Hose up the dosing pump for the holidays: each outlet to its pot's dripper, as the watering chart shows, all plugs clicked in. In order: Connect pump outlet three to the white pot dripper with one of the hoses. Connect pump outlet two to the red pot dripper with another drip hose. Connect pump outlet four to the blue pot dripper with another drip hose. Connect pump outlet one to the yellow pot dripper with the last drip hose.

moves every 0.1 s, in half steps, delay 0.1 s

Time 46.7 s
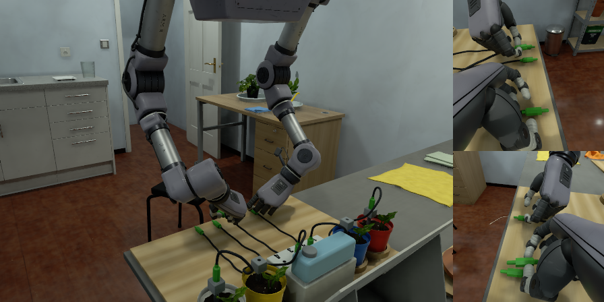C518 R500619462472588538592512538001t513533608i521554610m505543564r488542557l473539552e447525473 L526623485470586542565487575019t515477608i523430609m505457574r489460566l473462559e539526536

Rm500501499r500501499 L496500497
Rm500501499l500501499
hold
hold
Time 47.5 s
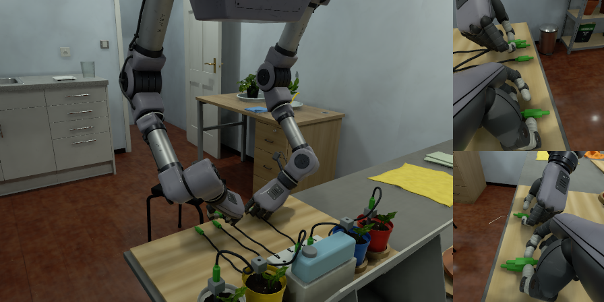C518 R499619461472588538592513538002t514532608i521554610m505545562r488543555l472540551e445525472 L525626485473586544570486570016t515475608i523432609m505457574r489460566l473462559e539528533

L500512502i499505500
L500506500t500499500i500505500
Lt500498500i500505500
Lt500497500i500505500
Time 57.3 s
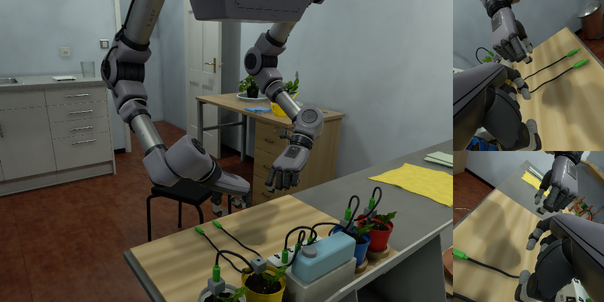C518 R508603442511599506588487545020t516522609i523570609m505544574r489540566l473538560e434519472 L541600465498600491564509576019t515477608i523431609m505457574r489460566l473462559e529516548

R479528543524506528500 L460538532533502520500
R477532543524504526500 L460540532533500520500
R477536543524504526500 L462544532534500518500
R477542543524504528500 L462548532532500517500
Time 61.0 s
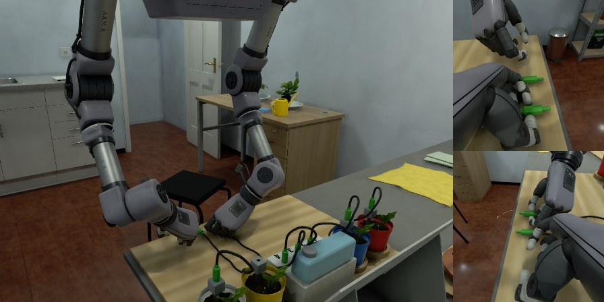C518 R470623445470586542592513538020t516522609i523570609m505544574r489540566l473538560e420526451 L496629464470586541565487575008t516471609i522441609m505457574r489460566l473462559e513528512

Lt500496500i500505500
Lt500498499i500502499
L500500500t500492497i499507496m500500498r500500498l500500498
L502492500t501486493i499512492m500500497r500500497
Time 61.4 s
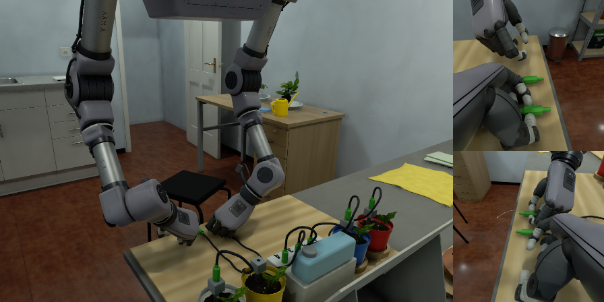C518 R470623445470586542592513538020t516522609i523570609m505544574r489540566l473538560e420526451 L496629464470586541565487575004t516469609i522444610m505457574r489460566l473462559e513528512

R504500503 L504482503t501487494m500500497r500500497l500500497
R511500508 L513474508498500498500t502492497i500507496m500500497r500500497
R522500516 L526468513t502494498i499506498m500500497r500500497l500500498
R538500527 L545466522496500497500m500500497r500500497l500500498
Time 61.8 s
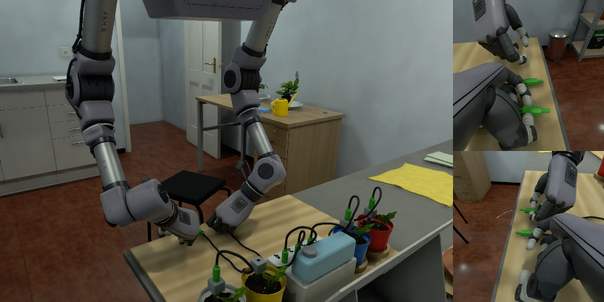C518 R470623445470585542592513538020t516522609i523570609m505544574r489540566l473538560e421526451 L497626465471586541565487575002t514467608i522446609m505456571r489460563l473462556e512527515

R551500535 L560470528t502492497i499507496m500500497r500500497l500500498
R551500537 L564478531498500500500t502491496i499508495m500500497r500499497l500499498
R543500532 L557488526498500500500t502489496i499510494m500500497l500499498
R533500522 L541494519t502491496i499508495m500500497r500499498l500499498
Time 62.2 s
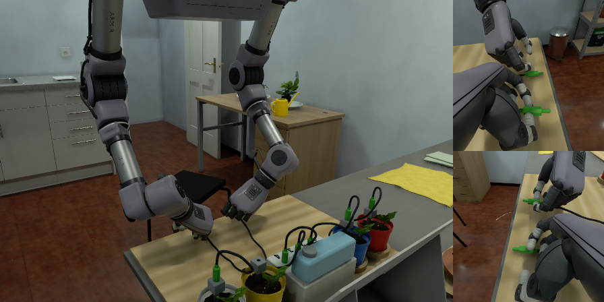C518 R479623452470585542592513538020t516522609i523570609m505544574r489540566l473538560e428526456 L509620470472588539565487575002t514468608i522445610m505456566r489460558l473462554e517525523

R526500516 L530496515498500498500t503493498i500506497r500499498l500499498
R514500511 L517498507m500499498
L506500503t503493497r500498499l500499499
hold
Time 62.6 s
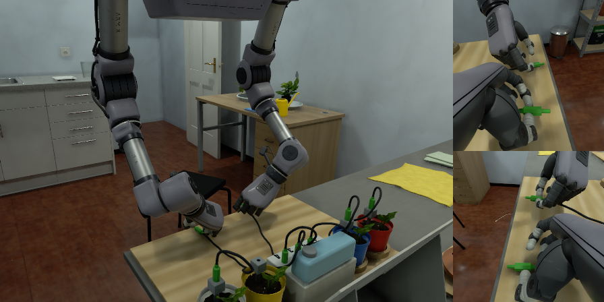C518 R485623456470586542592513538020t516522609i523570609m505544574r489540566l473538560e432526459 L516619473473588538565488575002t514468609i522445610m505456563r488458556l472461551e522525527

hold
R498516500498488500500t500501500i500498500
R498530502498478500500t500504500i500495500
R500532500t500504500
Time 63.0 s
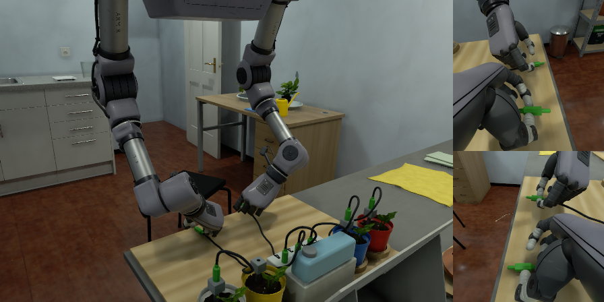C518 R485624456469586541591514540019t516523609i523570609m505544574r489540566l473538560e433527459 L515619473473588538565488575002t514468608i522445610m505455563r488457556l472460551e522525527

R500522500500494500500t500504500i500495500
R498512500i500495500
R500504500i500495500
Rt500502500i500495500
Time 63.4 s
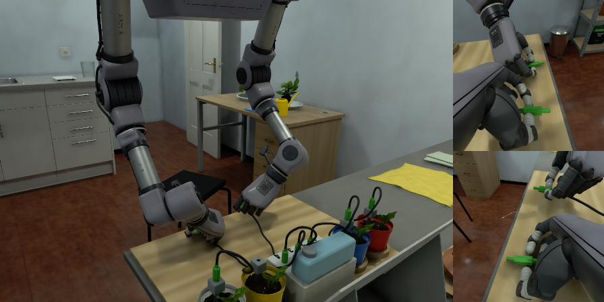C518 R485629456466586538587514547011t516527609i522563610m505544574r489540566l473538560e436529455 L516619473473588538565488575002t514468608i522445610m505455563r488457556l472460551e522525527

Rt500503500i500495500
R500502500t500504500i500495500
Rt500504500i500495500
Rt500504500i500499500
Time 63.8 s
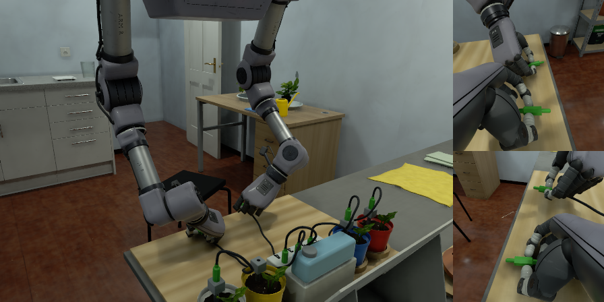C518 R485629456466586538587513547005t516530609i522557610m505544574r489540566l473537559e436529455 L516619473473588538565488575002t514468608i522445610m505455563r488457556l472460551e522525527

Rt500505497i499495497m500500499l500500499 L502498500
R500494500498500498500t501511495i499490494m500500497r500500497l500500498 L502492500496502499500
R500484498495502493500t502515493i499486491l500500497 L504484501492502499500
R499468496491502490500i499486492m500500497r500500497 L508472501487500496500
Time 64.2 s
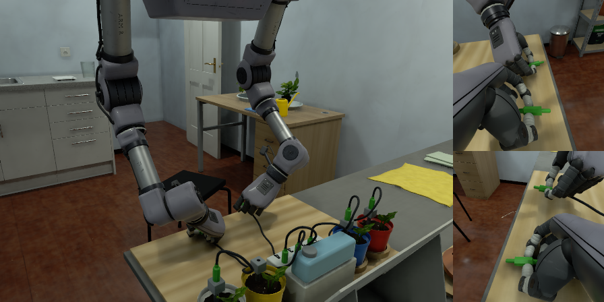C518 R485629456467586538587513547002t515532608i522556609m505544573r489540566l473538559e436529456 L516618473473588538565488575002t514468608i522445610m505455563r488457556l472460551e522525528

R502454490486502486500m500500497r500500497l500500498 L514460498481500493500
R510440477481502479500m500500497l500500498 L522450489475500490500
R514430464478504474500m500500497r500500497l500500498 L528442478469500489500
R516428452476504474500 L532442469467502488500t502491496i499508495
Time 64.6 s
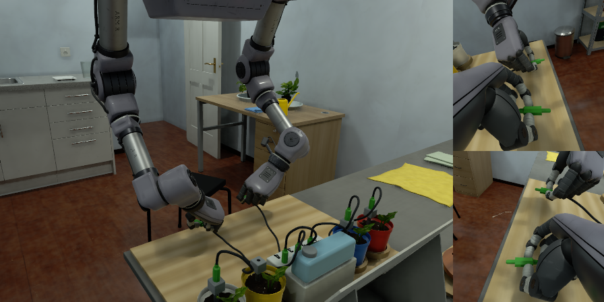C518 R486620453478593529589508544001t514533609i522554609m505544569r489540561l473538555e430523463 L519610472478594525565495576002t514468608i522445610m505455563r488457556l472460551e522520535

R519430446474504473500m500500497r500501497l500501498 L537448464465502488500t502489495i499510494
R524434439474504471500 L540452456465500488500t502488494i499511493
R527440436474504471500m500500497r500501498l500501498 L538456454465500488500t503487494i499512493
R530446432474504471500 L539462450465500488500t504486493i499513492
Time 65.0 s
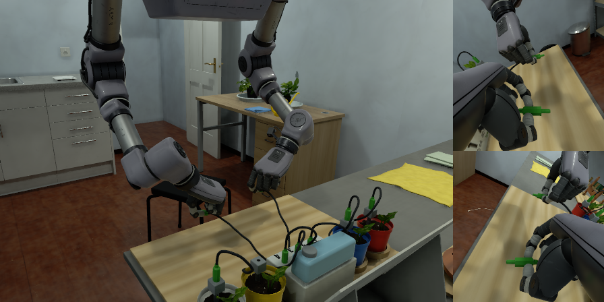C518 R491605441497599512591497541001t514533609i522554609m505544565r488541557l473538553e422518468 L527599463486599501566508575002t513467608i522446609m505455563r488457556l472460551e524516542

R532450430474504471500 L541466448466502486500
R532456430474504471500m500501499r500501499l500501499 L541470446466502486500
R532462430474504471500 L539476446465500488500t504488494i499511493
R534468433474506471500 L539482446465500488500t504489495i500509494
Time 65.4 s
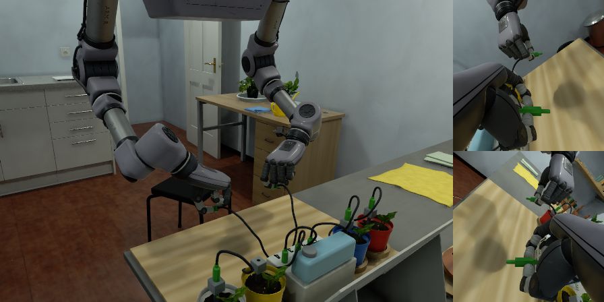C518 R498594426518598494590486540001t514533609i522554609m505544563r488542556l473539552e418517467 L536591452495597477568520571002t513467608i521446609m505455563r488457556l472460551e527516542

R535474435474506473500 L538486445465500488500t504488494i499510493
R535482437474504473500 L538488445466500486500t503489495i499509494
R535486437474504473500 L537492447466500486500t503490496i499508496
R532492442476504474500 L535498451467500488500t503494497i500505497
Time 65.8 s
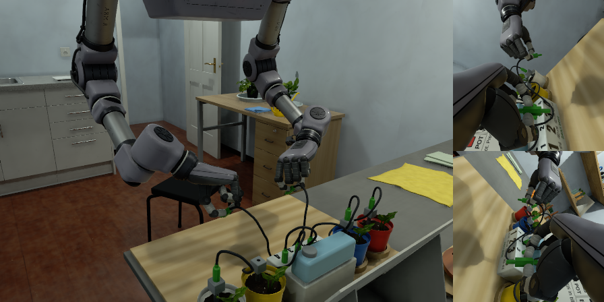C518 R506588412536590476588475541002t514533609i522554609m505545563r488543556l472540551e419519464 L544588439503589454570531564002t514467608i522446609m505455563r488457556l472460551e528520537

R530496452478504476500 L529502460471500489500
R524500464481504481500 L521502469477500490500
R519502473486504486500 L518502477483500493500
R511502486493502493500 L510502488490500496500
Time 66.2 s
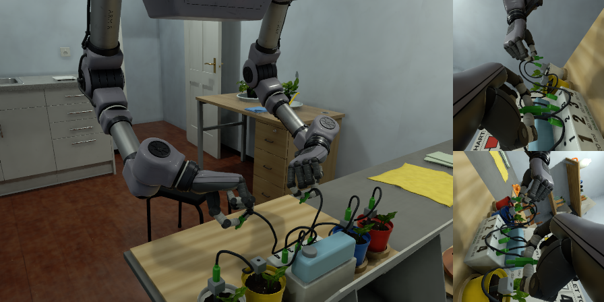C518 R513587401550578462584467543002t514533609i522554609m505545563r488543556l472540551e424523461 L551587430509577436573538557002t514468608i522445609m505455563r488457556l472460551e528524531

L503500494
hold
hold
R505498493491500494500 L505500493493504495500
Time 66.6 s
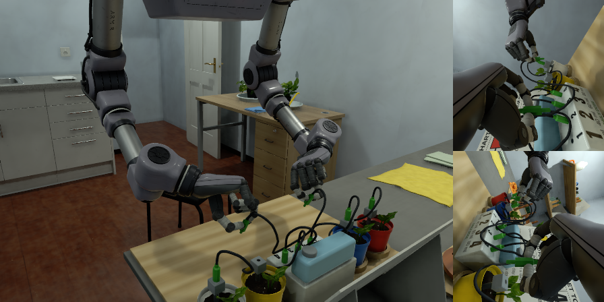C518 R514587399552575459583466544002t514533609i522554609m505545563r488543556l472540551e426524461 L552587428510574433574540555002t514468608i522445609m505455563r488457556l472460551e528525529

R511496484482500489500 L512500486486508488500
R518498475474500484500 L520506479479510482500
R521504471471502479500 L520518475475512480500
R519512471469502479500 L520536475473512479500
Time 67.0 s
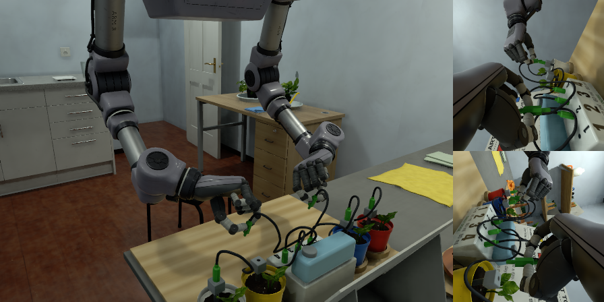C518 R516586395558566451580465548002t514533609i522554609m505545563r488543556l472540551e429525461 L554587425512566426579538548002t515468608i522445609m505455563r488457556l472460551e529527527

R516520474469500481500 L518550477473512477500
R513524480474500484500 L513558484479510482500
R508526487484500489500 L508560489486508488500
R505520495490502496500 L505546495t502492497i499507497
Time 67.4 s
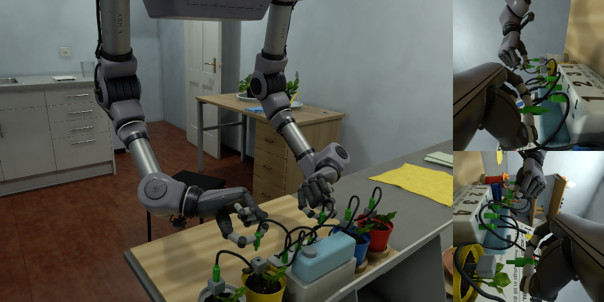C518 R520589390566545440575464555002t514533609i522554609m505545563r488543556l472540551e436528457 L558596420514549414588534534002t515468608i522445609m505455563r488457556l472460551e534532516

R502512498 L501530496t502490496i499509495
R500506502500500500500 L500514490t502488496i499511494
L499504484500500500500t502493498i500507497
L500500486
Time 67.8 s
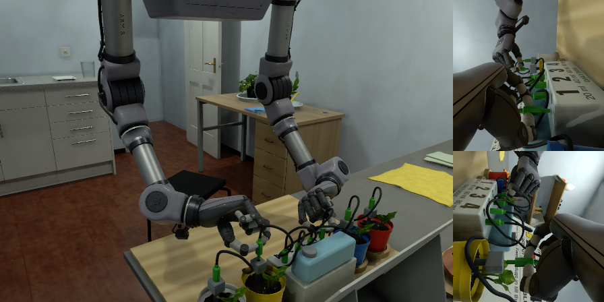C518 R521592389566541437575465556002t514533609i522554609m505545563r488543556l472540551e438529455 L559603419514547413589533531002t514467608i522445609m505455563r488457556l472460551e536534510

Lt502492497
L499500504t502492497
L499498508
hold
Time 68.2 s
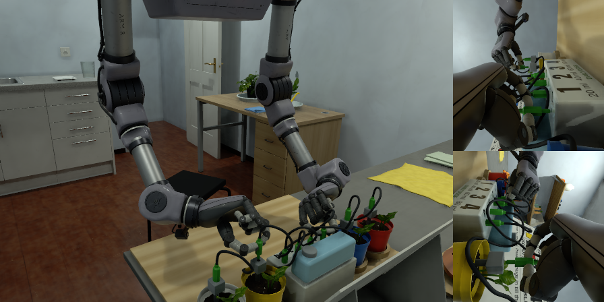C518 R521592389566542438575464556002t514533609i522554609m505545563r488543556l472540551e438529455 L559603417514546412589533531002t514468608i522445610m505455563r488457556l472460551e537534509

L500498502
hold
L500500500
hold
R500502498498500500500 L500502500502500500500
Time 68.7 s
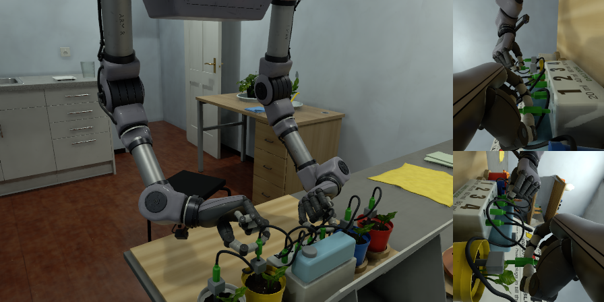C518 R521592389566542438575464556002t514533609i522554609m505545563r488543556l472540551e438529455 L559602418514547413589533531002t514468608i522445610m505455563r488457556l472460551e536534510

R500504498 L502504500504500503500
R500506498 L502506500504500503500
R500506498 L500506500
R500506498 L500506500
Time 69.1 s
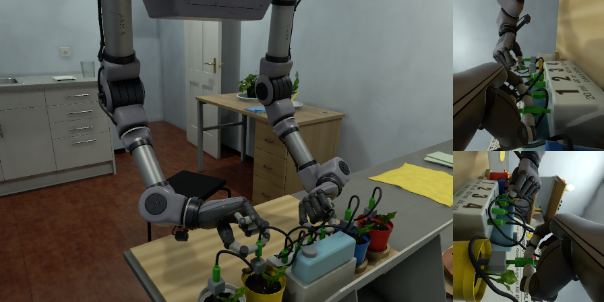C518 R521593389567541438575465556002t514533609i522554609m505545563r488543556l472540551e438529454 L559603419513548413589533532002t514468609i522445610m505455563r488457556l472460551e537534509

R500506500 L500506500
R500508500 L500508500
R500508500 L498508500t502491497i499508496
R500508502 L498508500t503490496i499509495
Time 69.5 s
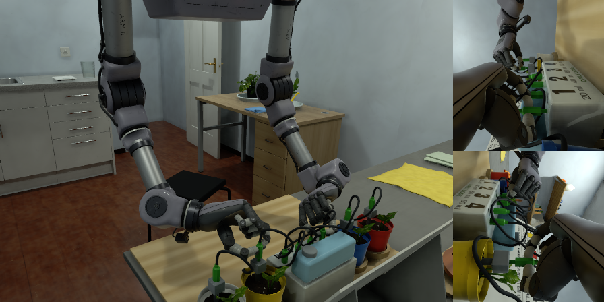C518 R521594389567541438575465556001t514533608i522554609m505545563r488543556l472540551e438530454 L559604419513548413589533532002t514467608i522445610m505455563r488457556l472460551e537534509

R498508502 L500508500t503489495i499511494
R498508500 L500508500t503487495i499512493
R498510500 L498510500t504486494i499513492
R500510502 L498510500t504485493i499514491
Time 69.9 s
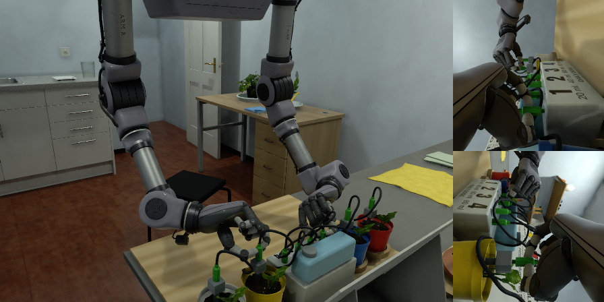C518 R521595389567541438575464556001t513533608i522554609m505545563r488543556l472540551e439530453 L559606419513548413589533532001t513467608i522446610m505455563r488457556l472460551e538534508

R498510502 L500510500
R498512502 L500512502
R498512500 L500512502
R498512502 L500512502
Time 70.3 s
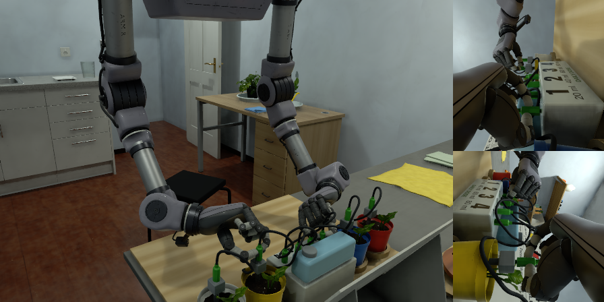C518 R521596389567541438575465556001t512534608i522554609m505545563r488543556l472540551e439530453 L559607419513548413589533532001t512466608i522446610m505455563r488457556l472460551e538534507

R498510502 L500510502
R498510502 L500510502
R498510502 L500512502
R498510502
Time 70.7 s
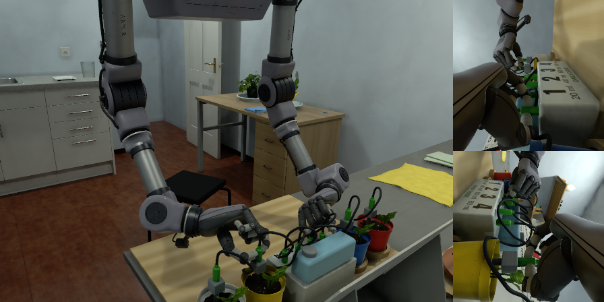C518 R521597389567541438575464556001t512534608i522554609m505545563r488543556l472540551e440531452 L559607419513548413589533532000t512466608i522446610m505455563r488457556l472460551e538534506

hold
hold
R498502502t504506498i499493496 L500502502t506488495i499512492m500500501r500501501l500500501
R498496502t501500500i500499500 L498496502t505498500i500501497m500501505r500502504l500501504
R500492502t500499500i500501500 L491492503t503507502i501489500m500502508r500502507l501502506
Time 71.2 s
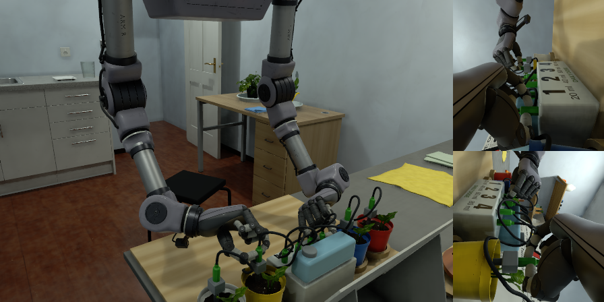C518 R521597389566541438575465556001t512534608i522555610m505545563r488543556l472540551e439531452 L559607419513548414589533532000t511466608i522445610m505455563r488457556l472460551e538534506

R500490500 L485490504t503511500i501485500m500500506r500500507l500501505
R493484505500500500500t500500499i500501499 L486486510t503511500i501486501m500500506r500501506l500501504
R484480513502500502500t500499500i500501500 L490482521502500502500t503508499i501494500m500500504r500501504l500501503
R473472528505500505500t500495500i500505500m500500501 L492472537507500505500t501503500m500500503
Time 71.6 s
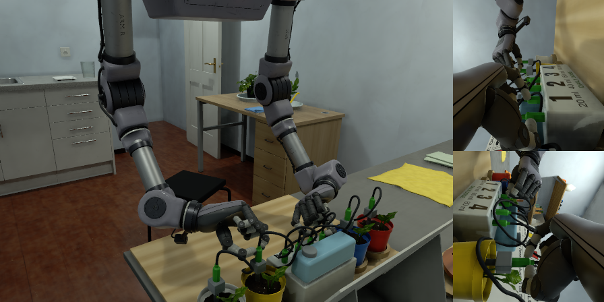C518 R520594390566542438575465556003t512532608i522556609m505545563r488543556l472540551e438530454 L557605420513549414589533532019t515477608i523430609m505457572r489459565l473462558e536534509

R461466538511500508500t502492501i501510500m500499505r500498505l500499504 L487464551511500508500t500499500
R449460550518498513500t503490501i501512500m500500506r500499505 L481460566516500513500
R440458557524500516500t503494501m500500506r500500506l500499505 L475458577523500518500
R442464555526500516500t502498500m500500506r500499505l500499504 L471464574527500519500
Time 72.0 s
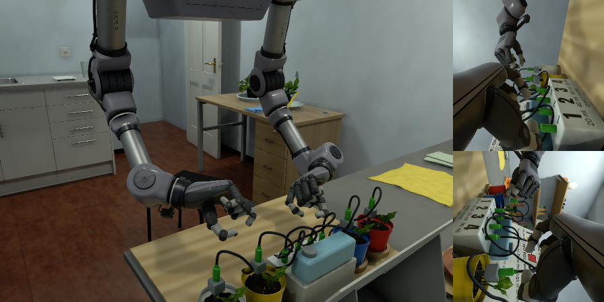C518 R511587398563553443577466553018t514523609i523567610m505544568r488541560l473539555e429524463 L553598432509558419586536536020t516478608i523430609m505456574r489460566l473463559e533529522

R447470552527500519500m500499505r500499504l500499504 L470468568527500521500
R450476546529500521500r500499503 L470476560527500521500
R452480545529500519500 L470480556527500521500
R459484540528500517500 L473486550525500518500
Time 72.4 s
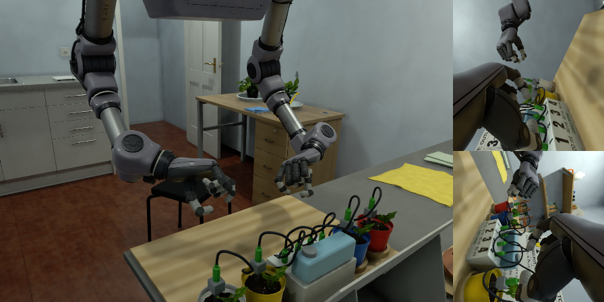C518 R500582408555570453582467547019t515523608i523570610m505543574r489540565l473538559e416513471 L547592445501573431581540543020t516478608i523430609m505456574r489460566l473463559e531521537

R466488535524500516500 L477488543523500518500
R474492524518500513500 L483492530518502515500
R481496517513498508500 L488496520512502510500
R490498509507498505500 L494498511
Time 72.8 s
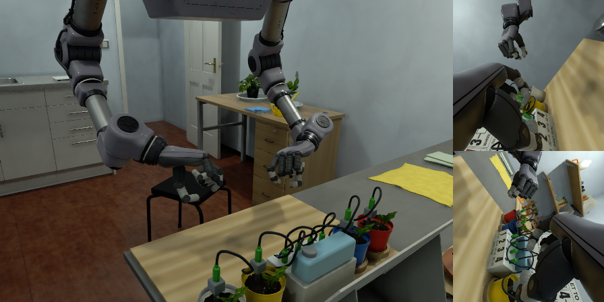C518 R492580417545583467586470541019t515523608i523570610m505543574r489540566l473538559e407507471 L542590455490583445576542550020t516478608i523430609m505456574r489460566l473463559e532515544

hold
L500500500500500500500
hold
hold
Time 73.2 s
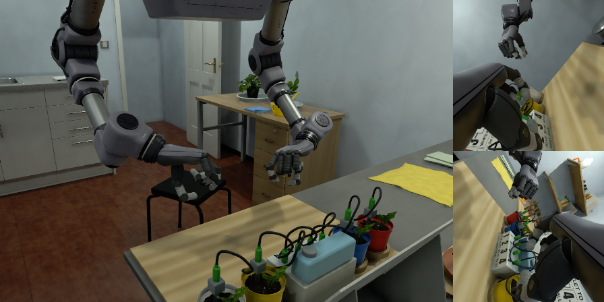C518 R491579417544585469586470540019t515523608i523570610m505543574r489540566l473538559e405506471 L541590456489584447575542550020t516478608i523430609m505456574r489460566l473463559e532515545

hold
hold
hold
hold
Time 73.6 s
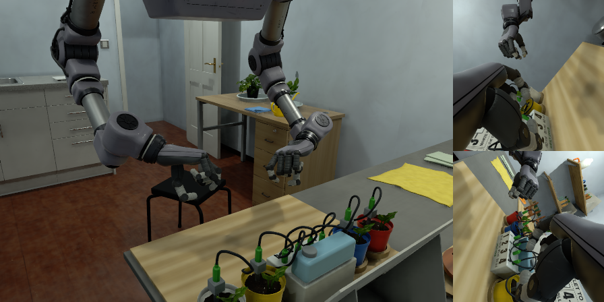C518 R491579417544584469586470541019t515523608i523570610m505543574r489540566l473538559e405506471 L541590456489584447575542550020t516478608i523430609m505456574r489460566l473463559e532515545

hold
hold
hold
hold
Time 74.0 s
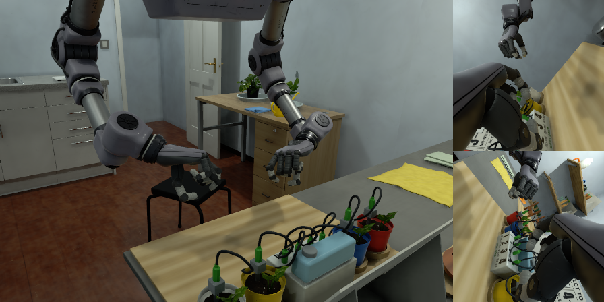C518 R491579417544584469586470541019t515523608i523570610m505543574r489540566l473538559e405506471 L541590456489584447575542550020t516478608i523430609m505456574r489460566l473463559e532515545

done
